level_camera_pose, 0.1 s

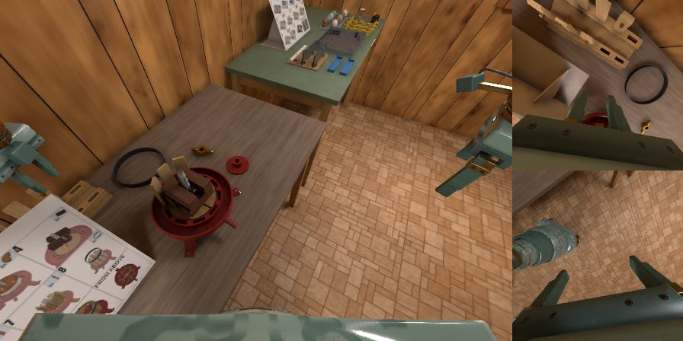R 376 307 234, -1 100 1, 72 0 69, 110. L -479 386 266, -1 100 1, 10 -1 100, 34. Base. Camera 630, 0 80 61, 100 0 0
R594577308499600501572500569110 L380597317499600501510499600034 B500500500

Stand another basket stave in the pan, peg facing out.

R594577309 L371597313499600500472499596034
